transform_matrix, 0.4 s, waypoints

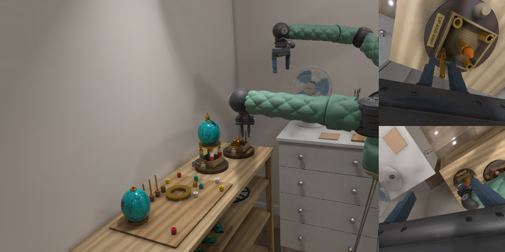R 727 -145 1328, 0 0 -100, 0 100 0, 110. L 922 -46 929, 0 0 -100, 88 48 0, 26. Base. Camera -373 1497 1644, 73 -62 -30, -67 -74 -9
right matrix: -1.000 0.000 -0.002 0.727 0.000 1.000 -0.001 -0.145 0.002 -0.001 -1.000 1.328; gripper: 0.110
left matrix: -0.484 0.875 0.000 0.922 0.875 0.484 0.001 -0.046 0.001 0.001 -1.000 0.929; gripper: 0.026
base: 0.000 0.000 0.000

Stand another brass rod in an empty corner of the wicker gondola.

right matrix: -1.000 0.000 -0.002 0.726 0.000 1.000 -0.002 -0.145 0.002 -0.002 -1.000 1.329
left matrix: -0.484 0.875 0.001 0.917 0.875 0.484 0.001 -0.037 0.000 0.001 -1.000 0.985
